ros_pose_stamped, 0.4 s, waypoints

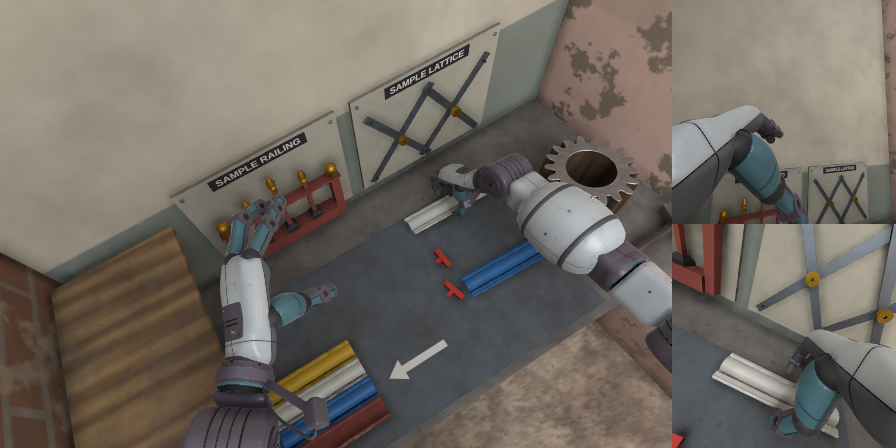R 887 -238 35, -1 14 -99, 98 19 2, 43, tips 22 15 149, 21 101 150, 9 54 93. L 613 138 527, 62 -57 -54, -75 -23 -62, 119, tips 21 14 152, 30 -130 154, 6 -130 154. Camera 333 84 1017, 52 -1 -85, -28 -95 -16
right_pose: {position: {x: 0.8871, y: -0.2376, z: 0.0345}, orientation: {x: -0.634, y: -0.770, z: -0.051, w: 0.049}}
right_gripper: {position: 0.0426}
right_thumb: {thumb_x: 0.0216, thumb_y: 0.0146, thumb_z: 0.1493}
right_index: {index_x: 0.0212, index_y: 0.1010, index_z: 0.1499}
right_middle: {middle_x: 0.0088, middle_y: 0.0542, middle_z: 0.0928}
left_pose: {position: {x: 0.6127, y: 0.1380, z: 0.5265}, orientation: {x: -0.619, y: 0.622, z: -0.479, w: 0.020}}
left_gripper: {position: 0.1190}
left_thumb: {thumb_x: 0.0215, thumb_y: 0.0136, thumb_z: 0.1519}
left_index: {index_x: 0.0299, index_y: -0.1297, index_z: 0.1536}
left_middle: {middle_x: 0.0058, middle_y: -0.1302, middle_z: 0.1545}

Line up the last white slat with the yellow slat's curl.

right_pose: {position: {x: 0.8879, y: -0.2367, z: 0.0190}, orientation: {x: -0.634, y: -0.770, z: -0.051, w: 0.049}}
right_gripper: {position: 0.0416}
right_thumb: {thumb_x: 0.0216, thumb_y: 0.0156, thumb_z: 0.1463}
right_index: {index_x: 0.0212, index_y: 0.1001, index_z: 0.1469}
right_middle: {middle_x: 0.0088, middle_y: 0.0542, middle_z: 0.0929}
left_pose: {position: {x: 0.6127, y: 0.1382, z: 0.5266}, orientation: {x: -0.619, y: 0.622, z: -0.479, w: 0.020}}
left_thumb: {thumb_x: 0.0213, thumb_y: 0.0135, thumb_z: 0.1519}
left_index: {index_x: 0.0299, index_y: -0.1296, index_z: 0.1536}
left_middle: {middle_x: 0.0058, middle_y: -0.1301, middle_z: 0.1545}
